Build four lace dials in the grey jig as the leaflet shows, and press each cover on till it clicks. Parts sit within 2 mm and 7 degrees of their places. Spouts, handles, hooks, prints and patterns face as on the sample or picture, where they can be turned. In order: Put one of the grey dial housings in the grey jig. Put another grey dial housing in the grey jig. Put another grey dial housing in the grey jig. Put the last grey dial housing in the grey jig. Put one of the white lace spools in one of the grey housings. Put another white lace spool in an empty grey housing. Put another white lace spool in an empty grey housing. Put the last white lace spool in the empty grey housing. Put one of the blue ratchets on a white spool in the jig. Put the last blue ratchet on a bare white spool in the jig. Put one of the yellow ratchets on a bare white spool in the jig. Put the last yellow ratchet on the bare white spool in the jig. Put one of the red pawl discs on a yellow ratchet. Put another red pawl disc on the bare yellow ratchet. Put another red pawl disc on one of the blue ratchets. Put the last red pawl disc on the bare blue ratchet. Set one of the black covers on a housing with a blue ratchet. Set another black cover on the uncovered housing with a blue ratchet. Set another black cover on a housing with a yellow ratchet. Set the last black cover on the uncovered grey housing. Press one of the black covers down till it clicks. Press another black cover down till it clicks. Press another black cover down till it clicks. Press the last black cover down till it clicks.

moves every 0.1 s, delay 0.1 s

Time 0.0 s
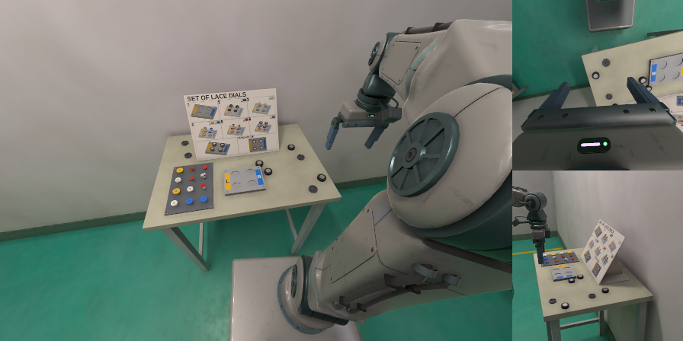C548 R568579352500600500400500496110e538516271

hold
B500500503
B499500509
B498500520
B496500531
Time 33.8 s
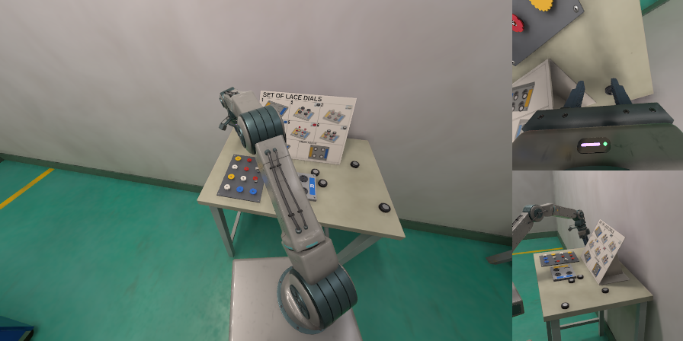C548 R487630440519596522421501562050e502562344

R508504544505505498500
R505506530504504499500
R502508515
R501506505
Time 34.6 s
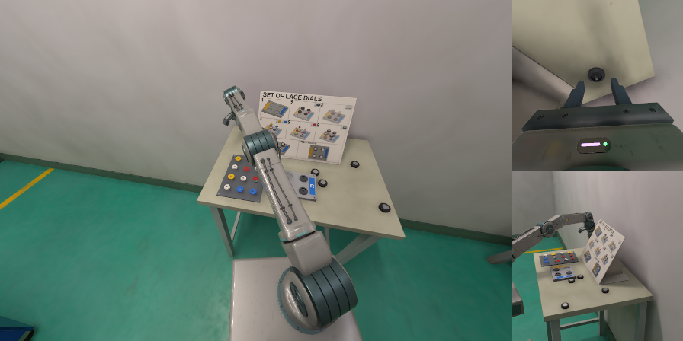C548 R490634454522594526425500566050e503582355

hold
R500500500
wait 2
R501503500
R502506500
R503509501
R502510501
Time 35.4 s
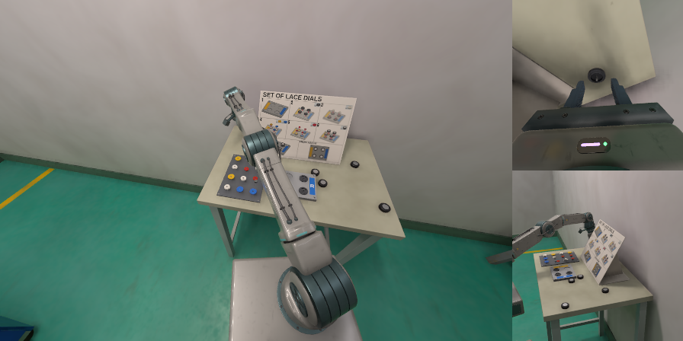C548 R490635454522594526425500566050e503582355

R501509500
R500507500
R500504500
hold
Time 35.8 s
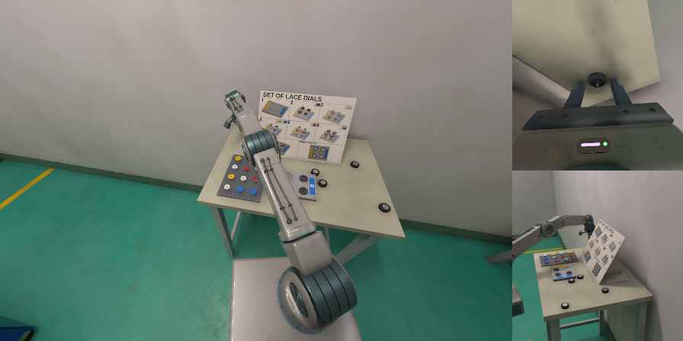C548 R491639454522594526425500566050e503582355

R500501500
R500500500
hold
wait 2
R500500500500500500482
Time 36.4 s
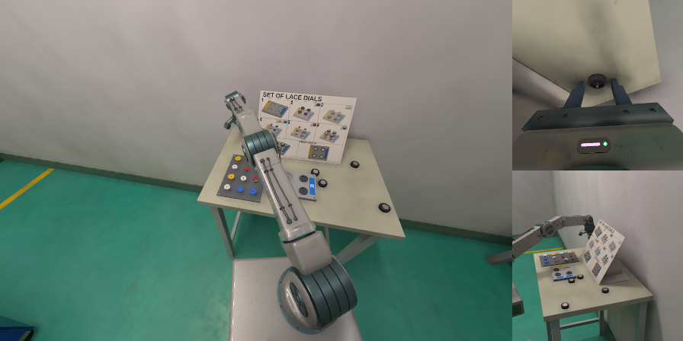C548 R491639454522594526425500566050e503582355

hold
hold
hold
R500496499
R500489499
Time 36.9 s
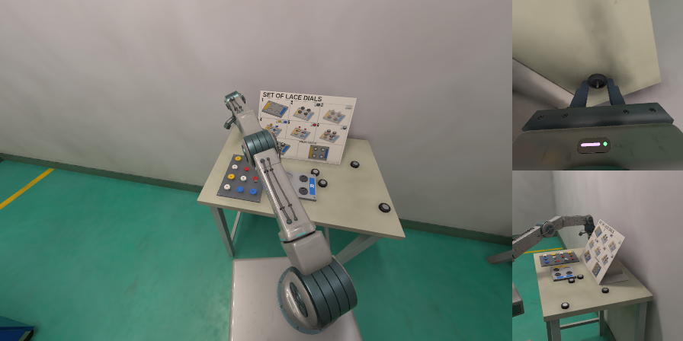C548 R491639454522594526425500566035e503582355

R499481493500499500500
R497477483500497500500
R494479470500495500500
R492486458500494500500
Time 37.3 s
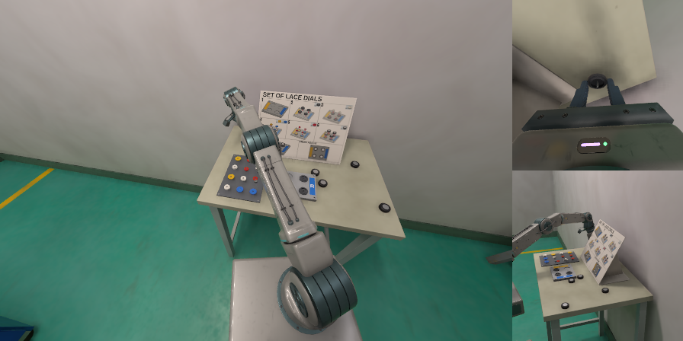C548 R490632449522594527423500564035e502568348

R493494450500493500500
R494497447499493500500
R501500447499493500500
R510501449499492500500
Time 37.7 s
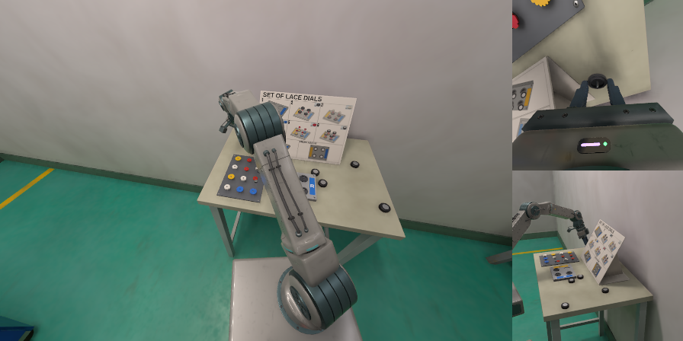C548 R486629429519594529417499556035e502546331

R521500452499492500500
R530500457499492500500
R537501462499493500500
R540500464499493500500
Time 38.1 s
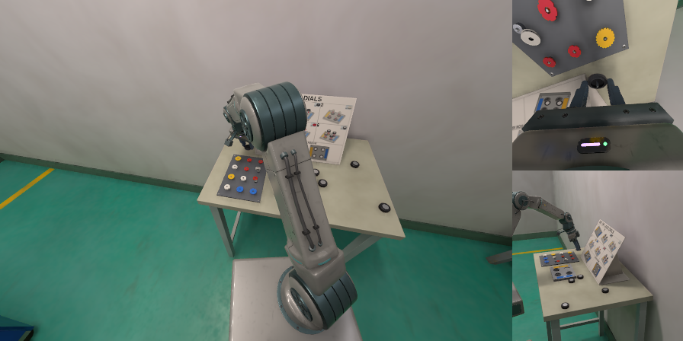C548 R496629410515594531411499545035e511532316

R540500464499493500500
R540500465499492500500
R540500466499492500500
R540499465499493500500
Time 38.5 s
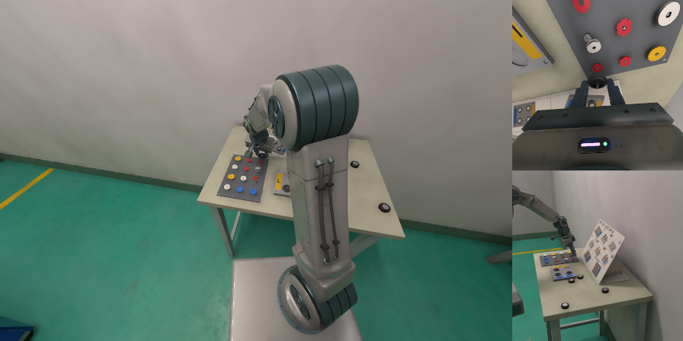C548 R512629395511594532406499535035e522523305

R540500465500493500500
R540501465500492500500
R536504469499493499500
R529508474499495499500
